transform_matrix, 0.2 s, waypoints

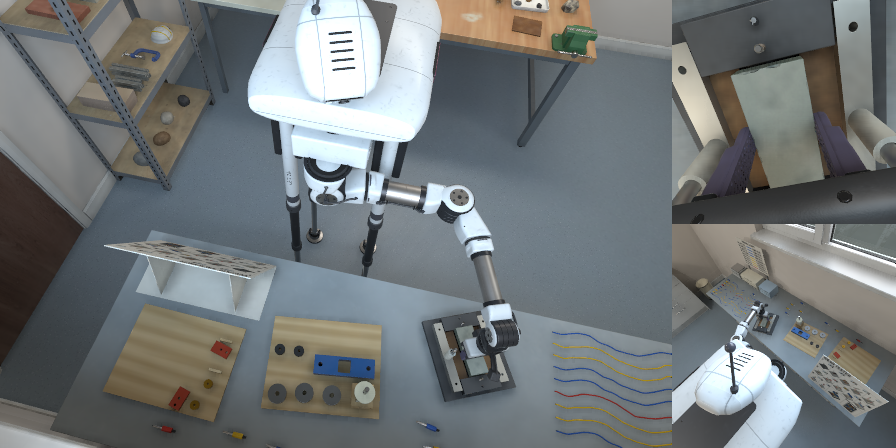R 551 517 65, 2 1 -100, 40 -92 0, 54. Base. Camera 888 141 1284, -48 -8 -87, -22 98 3
matrix: 0.918 0.397 0.016 0.551 0.397 -0.918 0.012 0.517 0.019 -0.004 -1.000 0.065; gripper: 0.054
base: 0.000 0.000 0.000

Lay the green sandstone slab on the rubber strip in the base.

matrix: 0.918 0.397 0.002 0.551 0.397 -0.918 -0.022 0.517 -0.007 0.021 -1.000 0.062; gripper: 0.044
